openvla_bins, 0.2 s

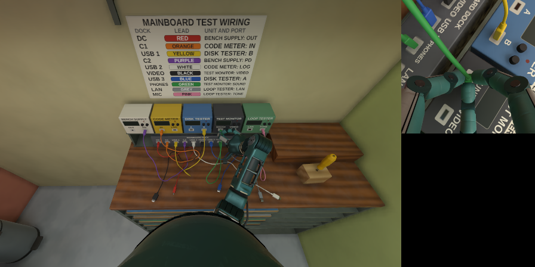R 108 2 774, -48 -42 77, -15 -83 -54, 7, tips 0 -13 152, 12 7 152, -7 4 151. Base. Head 0 50. Camera 748, 0 -64 -77

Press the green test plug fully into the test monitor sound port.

128 127 127 128 147 112 0 128 128 128 128 127 128 128 128 128 128 128 128 128 128
